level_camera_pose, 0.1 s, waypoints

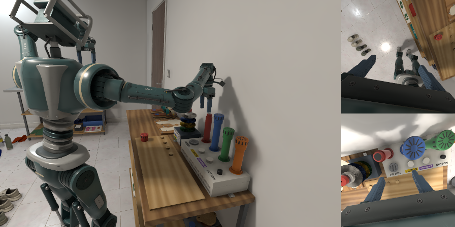R 204 271 912, 7 100 2, 28 0 -96, 69. L -525 80 1142, 0 100 0, 90 0 -44, 110. Base. Camera 583, 2 32 95, 100 -5 0
R551568478507600502528500404069 L369520536500600500590500456110 B500500500

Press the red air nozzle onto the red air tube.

R544571481506600502529500404068
